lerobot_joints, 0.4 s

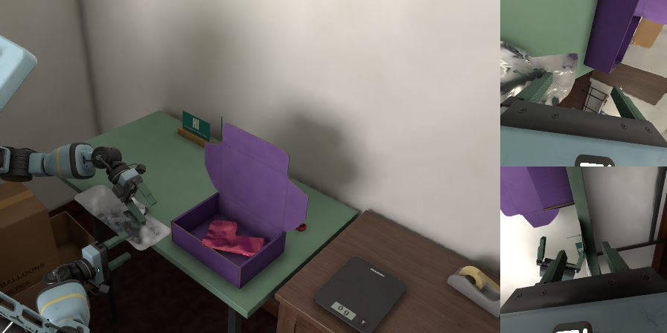R joints 72 30 -97 108 -53 -67 13, 501 -26 1, 94 35 -3, -3 -2 -100, 66. L joints 69 25 -41 91 -103 55 53, 592 32 64, 29 -82 -50, 16 -47 87, 110. Torso joints 375. Base. Camera 279 -1079 1000, 42 71 -56, 87 -48 5
{"right_j1.pos": 72.1, "right_j2.pos": 29.8, "right_j3.pos": -97.2, "right_j4.pos": 108.2, "right_j5.pos": -53.4, "right_j6.pos": -67.3, "right_j7.pos": 12.8, "right_grip.pos": 60, "left_j1.pos": 68.9, "left_j2.pos": 25.1, "left_j3.pos": -41.1, "left_j4.pos": 91.5, "left_j5.pos": -103.0, "left_j6.pos": 55.2, "left_j7.pos": 52.7, "left_grip.pos": 100, "t1.pos": 374.6, "forward.pos": 0.0, "left.pos": 0.0, "turn_left.pos": 0.0}

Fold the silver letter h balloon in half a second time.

{"right_j1.pos": 72.2, "right_j2.pos": 29.6, "right_j3.pos": -97.1, "right_j4.pos": 108.0, "right_j5.pos": -53.2, "right_j6.pos": -67.1, "right_j7.pos": 12.7, "right_grip.pos": 60, "left_j1.pos": 69.1, "left_j2.pos": 25.0, "left_j3.pos": -41.0, "left_j4.pos": 90.9, "left_j5.pos": -102.8, "left_j6.pos": 55.2, "left_j7.pos": 52.1, "left_grip.pos": 100, "t1.pos": 374.6, "forward.pos": 0.0, "left.pos": 0.0, "turn_left.pos": 0.0}
